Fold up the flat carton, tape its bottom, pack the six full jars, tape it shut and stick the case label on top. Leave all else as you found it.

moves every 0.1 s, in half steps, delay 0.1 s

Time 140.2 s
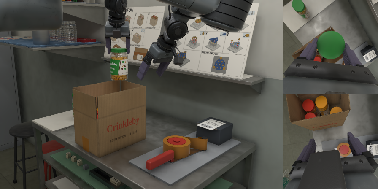C515 R505552508463585538571500570094e543494409 L473536552501591542600500500071e416432546

L500596500509502501500
L500604500517502499500
L498606501519500499500e558574473
L499606503511500500500e545576479
L501606508498500501500e519588503
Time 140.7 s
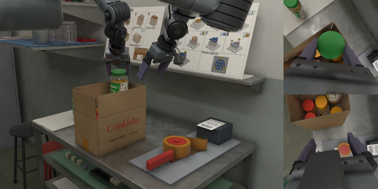C515 R505552507463585538571500570094e543494409 L473566552501585553600500499071e430453542

L501606517487500499500e482600536
Re500500500 L500604520482500499500e459608548
L498598516487500499500e460612534
L499584509491500499500e473592513
L500564504e484564503
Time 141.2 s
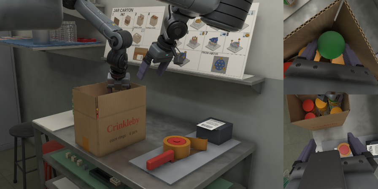C515 R505553507463585538571500570094e543494409 L473594556500590543600500499071e424482550

L502540504e492542497
L500522500e493530499
L500510500500500500510
L500504500500500500508
hold
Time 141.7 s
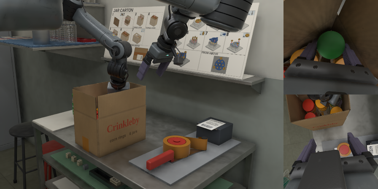C515 R505553508463585538571500570094e543494409 L473600557500591542600500499073e422489550

hold
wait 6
L498498501
hold
L498500501
hold
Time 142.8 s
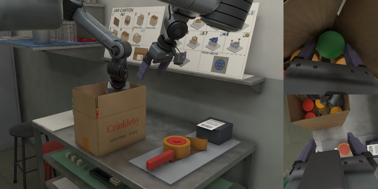C515 R505552508463585538571500570094e543494409 L473600557500591542600500499079e422488550

hold
L500470500
L500436496
L500412489
L500402480e495434515
L500396480500500500500e506412504
